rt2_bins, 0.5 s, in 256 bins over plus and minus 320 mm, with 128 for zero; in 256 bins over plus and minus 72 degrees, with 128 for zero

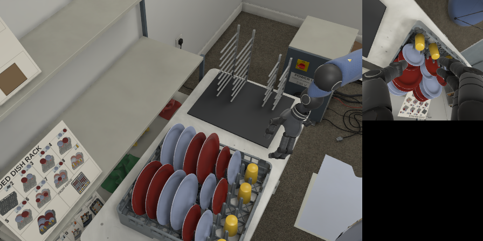R 598 -19 1032, 13 35 -93, -94 33 -1, 74, tips 0 -49 177, 15 48 178, -15 47 178. Base. Camera -47 712 2219, 59 -30 -75, -47 -88 -1

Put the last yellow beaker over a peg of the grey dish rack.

1 128 128 128 128 128 128 131 128 128 128 128 128 128 128 128 128 128 128 128
